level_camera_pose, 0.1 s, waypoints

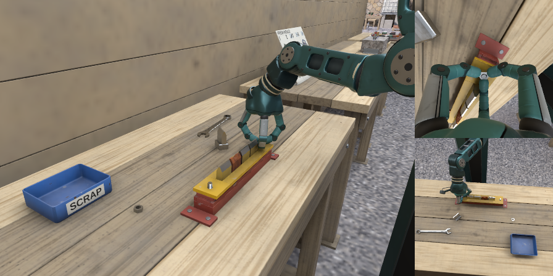R 143 342 747, -1 100 1, 80 1 -60, 14, tips 0 -15 136, 13 8 136, -13 7 135. Base. Camera 389, 0 40 92, 100 -1 0
R536585437499600501580501440014t500500500i500500500m500500500 B500500500

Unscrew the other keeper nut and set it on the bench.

R536585437500600500593500463010t500501500i498499499m501499500
